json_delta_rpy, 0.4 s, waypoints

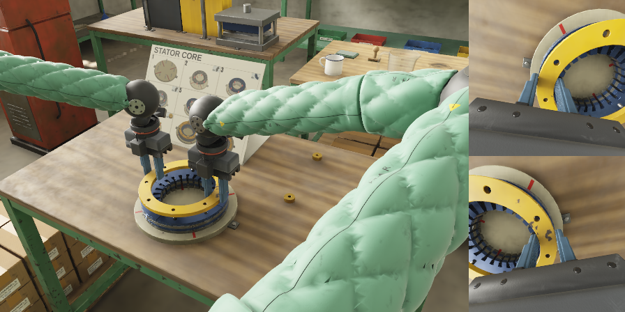R 679 17 82, 0 0 -100, -8 -100 0, 31. L 694 207 81, 0 0 -100, -8 -100 0, 31. Base. Camera 50 -356 677, 74 38 -56, 43 -90 -3

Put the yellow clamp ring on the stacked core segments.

{"right": {"position": {"x": 0.6, "y": -1.0, "z": -7.8}, "rotation": {"roll": -0.1, "pitch": -0.2, "yaw": 0.2}, "grip": 0.19}, "left": {"position": {"x": 0.5, "y": 0.8, "z": -9.6}, "rotation": {"roll": 0.2, "pitch": -0.2, "yaw": 1.1}, "grip": 0.19}, "base": {"forward": 0.1, "left": 0.2, "turn_left": 0.0}}
